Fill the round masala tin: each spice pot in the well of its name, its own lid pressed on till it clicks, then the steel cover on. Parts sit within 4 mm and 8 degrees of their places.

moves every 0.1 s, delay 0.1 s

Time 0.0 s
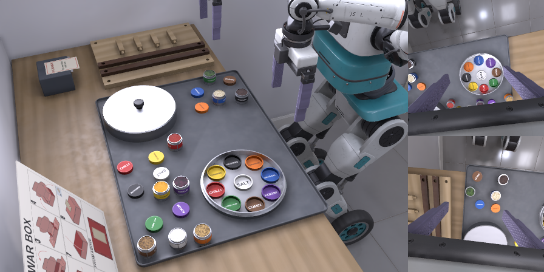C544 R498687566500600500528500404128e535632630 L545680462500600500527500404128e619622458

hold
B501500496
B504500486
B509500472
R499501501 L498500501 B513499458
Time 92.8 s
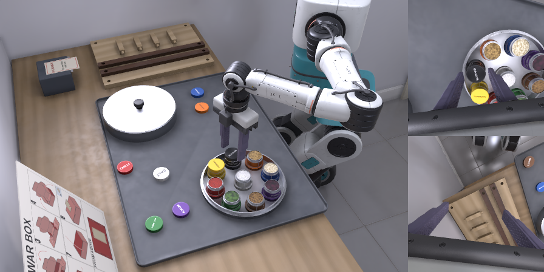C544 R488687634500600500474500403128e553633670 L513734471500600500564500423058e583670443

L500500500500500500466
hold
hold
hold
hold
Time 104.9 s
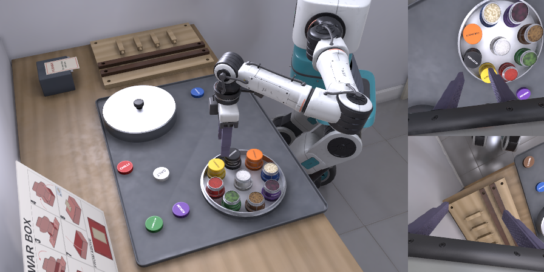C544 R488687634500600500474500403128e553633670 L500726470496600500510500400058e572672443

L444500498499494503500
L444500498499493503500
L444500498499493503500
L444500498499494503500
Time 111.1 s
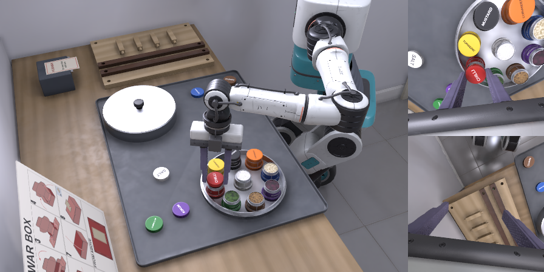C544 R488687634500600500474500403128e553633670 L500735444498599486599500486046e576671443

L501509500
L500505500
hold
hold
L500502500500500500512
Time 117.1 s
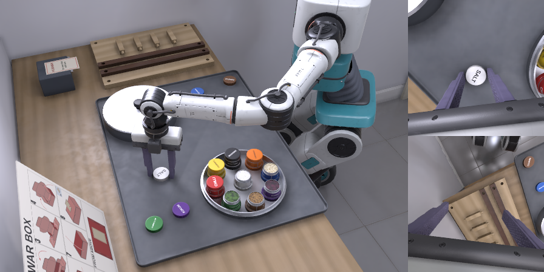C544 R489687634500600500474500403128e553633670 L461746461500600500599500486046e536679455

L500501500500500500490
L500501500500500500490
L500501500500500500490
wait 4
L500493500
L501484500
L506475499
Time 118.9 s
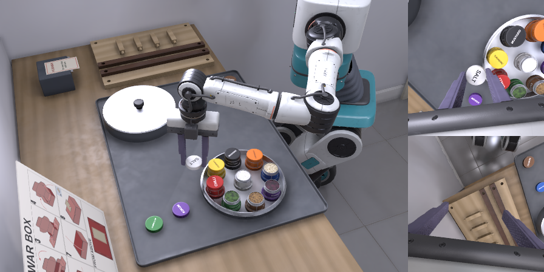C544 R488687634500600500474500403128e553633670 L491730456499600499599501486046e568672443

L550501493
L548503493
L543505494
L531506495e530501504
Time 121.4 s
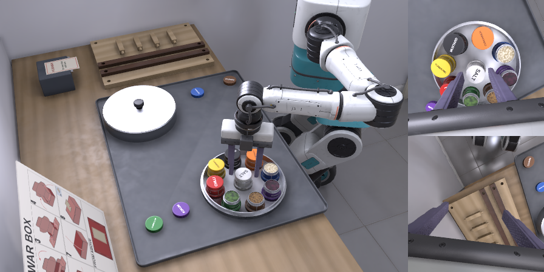C544 R489687634500600500474500403128e553633670 L520734452499600500599501486058e595669445

L500500500
L500500500500500499466
hold
L500500500
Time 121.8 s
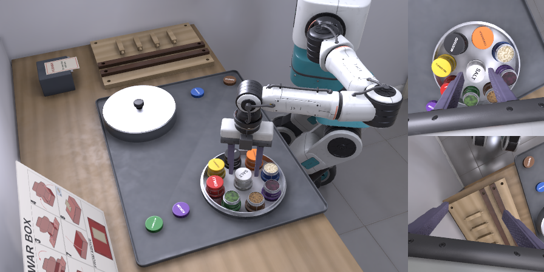C544 R488687634500600500474500403128e553633670 L520734452500600500599500486053e594669444

hold
hold
hold
L500501500
L500504500
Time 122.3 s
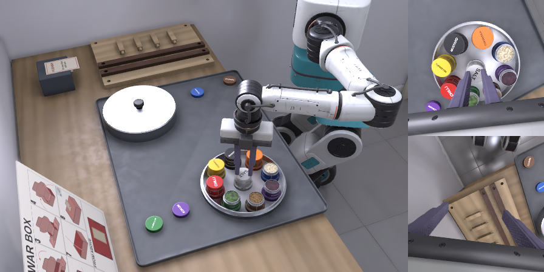C544 R488687634500600500474500403128e553633670 L520734452500600500599500486024e594669444

L500507500
L500508500
L500512500
L500515500
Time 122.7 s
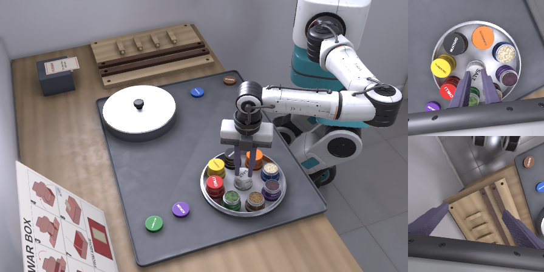C544 R489687634500600500474500403128e553633670 L520735452500600500599500486024e595669444

L500517500
L500518500
hold
hold
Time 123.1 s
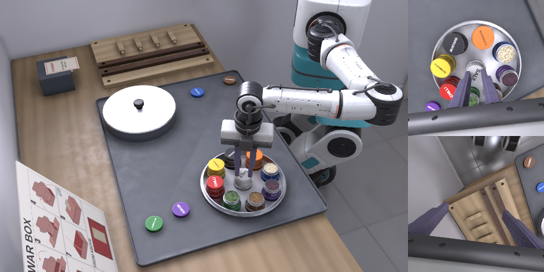C544 R489688635500600500474500403128e553633670 L520735452499600499599501486024e594668444

L500510500501501499534
L500502500e500503500
L500495502e500502500
L498489506500500501500e499500500
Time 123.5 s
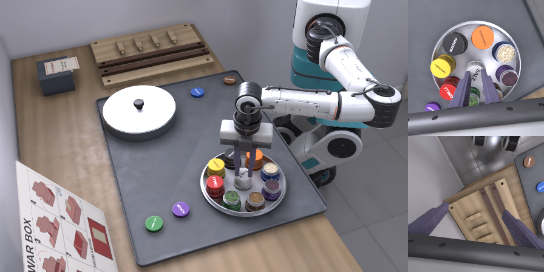C544 R488688634500600500474500403128e553634670 L520734452501600500599499486036e594669444

L494490517e494502498
L491497529
L486501540
L484501548
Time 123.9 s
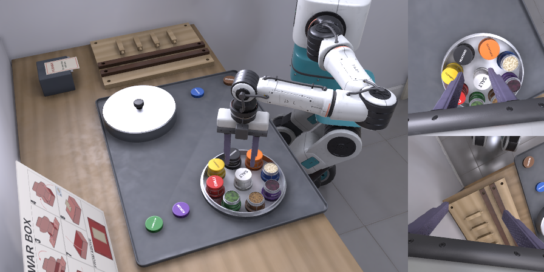C544 R489687634500600500475500403128e553632670 L516732464500600500599500486058e588670443

L483499552
L484500552
L483500552
L483500552
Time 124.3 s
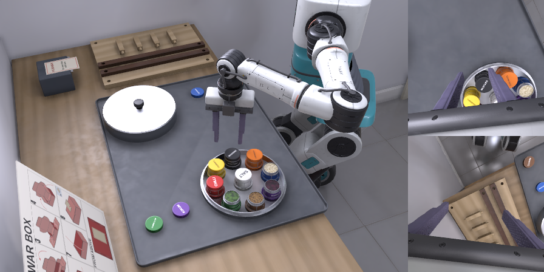C544 R489687634500600500474500403128e553632670 L508732487500600499599500486058e569671443

L484500552
L483500552
L483501551
L483501552
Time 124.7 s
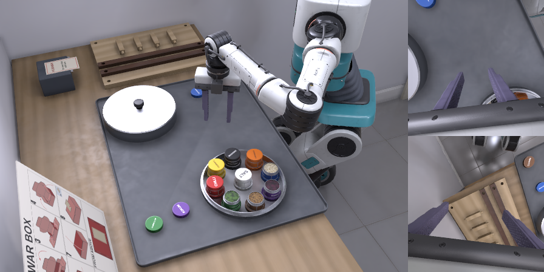C544 R488687634500600500474500403128e553632670 L501732511500600499599500486058e545675450

L483500552
L483499552
L483500552e456502538
L483501551
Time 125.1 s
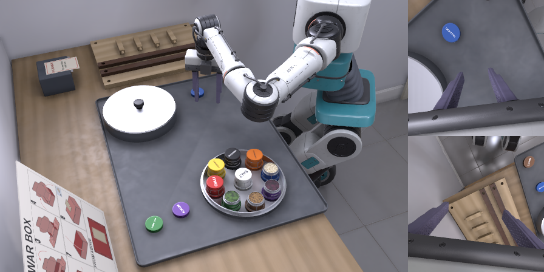C544 R488688634500600500474500403128e553633670 L494732534500600499599500486058e523678466

L484502549
L486504545
L490506533
L493506520
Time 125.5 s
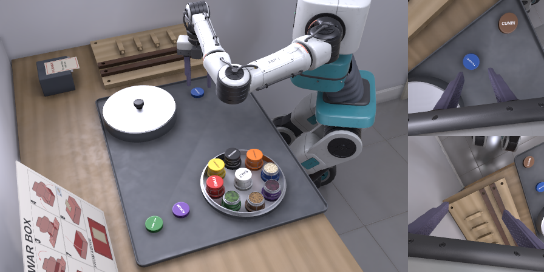C544 R488687634500600500474500403128e553633670 L488733553500600499599500486058e510679483

L496504509
hold
hold
hold
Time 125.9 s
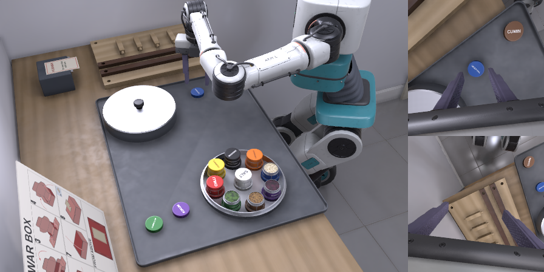C544 R489687634500600500474500403128e553633670 L487734555500600500599500486058e509680485

L500510500
L501520501
L501523500
L500521500
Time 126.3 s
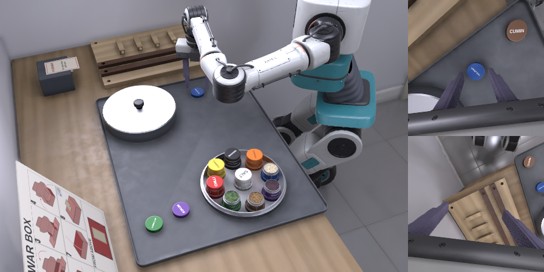C544 R488687634500600500474500403128e553633670 L487741556500600500599500486058e510683484

L500516500
L500509500500500500460
L500505500500500500460
L500502500500500500460
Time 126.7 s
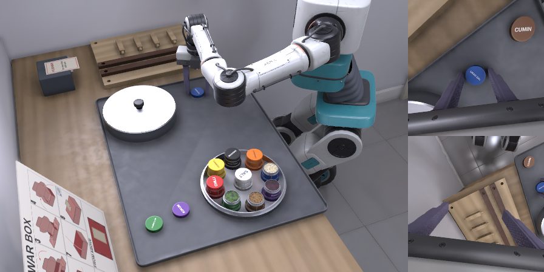C544 R489687634500600500474500403128e553633670 L487746556500600500599500486048e510685484

L500501500500500500460
L500500500500500500490
L500500500500500500490
L499500500500500500490
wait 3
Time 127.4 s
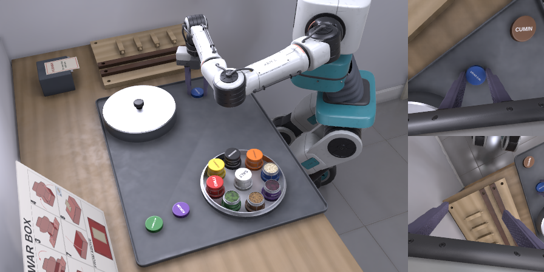C544 R488687634500600500474500403128e553633670 L487746556500600500599500486046e510685484

hold
L500493500
L501484499
L503475495
L507471488
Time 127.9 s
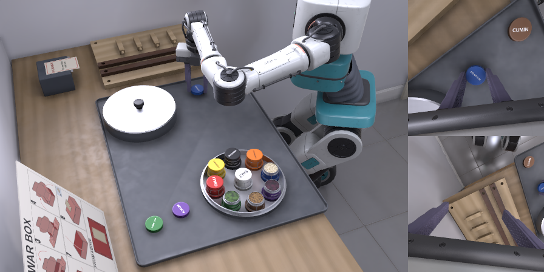C544 R488687634500600500474500403128e553633670 L488740555499600500599501486046e510683484

L513472476
L519477465e520487468
L523487458e529490460
L525496454
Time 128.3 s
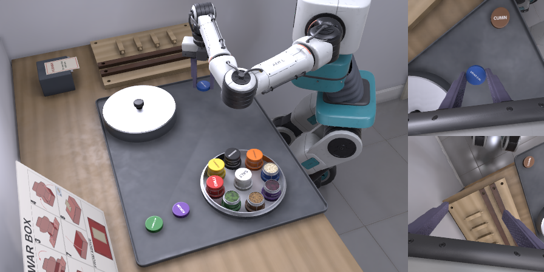C544 R489687634500600500474500403128e553633670 L497730538499600501599501486046e519678470

L526501453
L526501453
L526500453
L526500453
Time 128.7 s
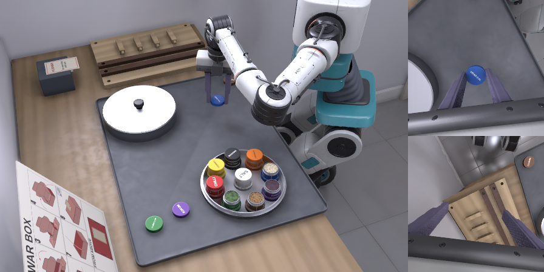C544 R488688634500600500474500403128e553633670 L507730519499600500599501486046e540676453

L526501454
L526501454
L525500453
L525500453e566493493
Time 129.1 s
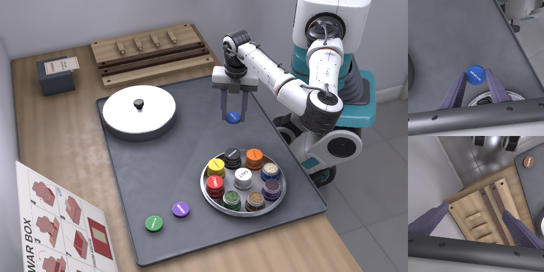C544 R489687634500600500474500403128e553633670 L518730498499600500599501486046e569671443

L526500453e564496500
L526500453e562499505
L525500453
L525500454
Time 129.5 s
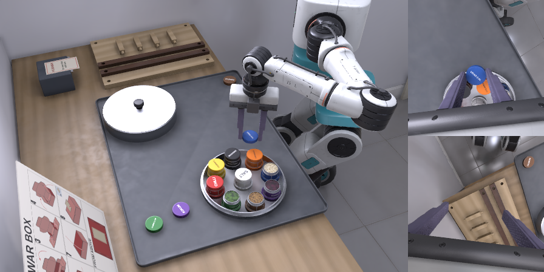C544 R489687634500600500474500403128e553633670 L529730477499600501599501486046e597670445

L525502455
L522505459
L516506470e522503510
L510505482
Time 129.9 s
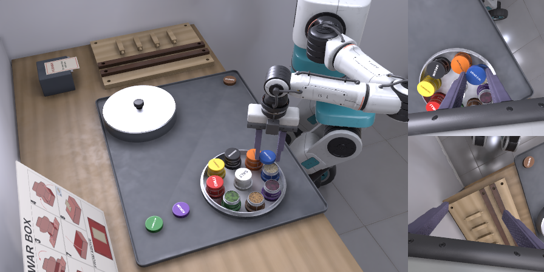C544 R489687634500600500474500403128e553633670 L539732460499600501599501486046e613670451

L504503492
L501501497
hold
hold
hold
